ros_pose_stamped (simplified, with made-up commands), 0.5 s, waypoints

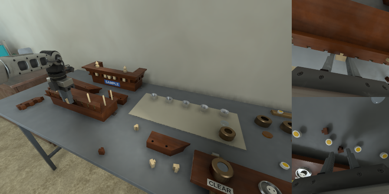R 507 -447 860, 0 0 -100, 47 -88 0, 35. L 435 605 893, -1 0 -100, 1 -100 0, 33. Base. Head 24 33. Camera 122 36 1247, 77 34 -54, 41 -91 0
right_pose: {position: {x: 0.5073, y: -0.4469, z: 0.8598}, orientation: {x: -0.971, y: -0.241, z: -0.002, w: 0.001}}
right_gripper: {position: 0.0349}
left_pose: {position: {x: 0.4351, y: 0.6046, z: 0.8934}, orientation: {x: 1.000, y: 0.003, z: -0.003, w: 0.000}}
left_gripper: {position: 0.0335}
base: {forward: 0.0000, left: 0.0000, turn_left: 0.000}
head: {pan: 0.417, tilt: 0.575}

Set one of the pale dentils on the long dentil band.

right_pose: {position: {x: 0.4957, y: -0.4534, z: 0.8231}, orientation: {x: -0.971, y: -0.241, z: -0.001, w: 0.001}}
left_pose: {position: {x: 0.4347, y: 0.6003, z: 0.9240}, orientation: {x: 1.000, y: 0.012, z: -0.003, w: 0.000}}
left_gripper: {position: 0.0336}
base: {forward: -0.0003, left: 0.0000, turn_left: 0.000}
